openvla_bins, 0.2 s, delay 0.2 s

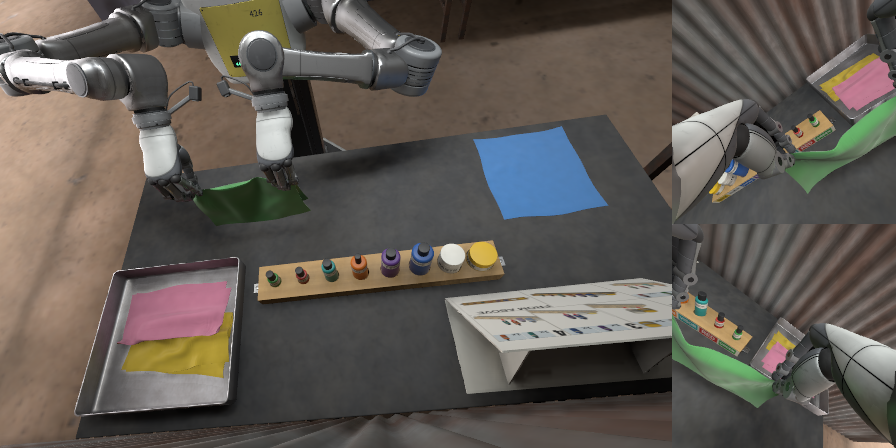R -306 -69 707, 12 51 85, 7 85 -52, 0, tips 16 37 134, 25 49 134, 7 52 135, -12 51 132. L -113 -92 692, 12 50 85, -7 -85 51, 0, tips 17 -40 134, 25 -55 135, 6 -56 135, -11 -51 131. Base. Camera 759, -12 -49 -86

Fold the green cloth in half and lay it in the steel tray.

128 128 128 128 128 128 0 128 128 128 128 128 128 128 128 128 128 128 128 128 128 128 128 128 128 0 128 128 128 128 128 128 128 128 128 128 128 128 152 87 128
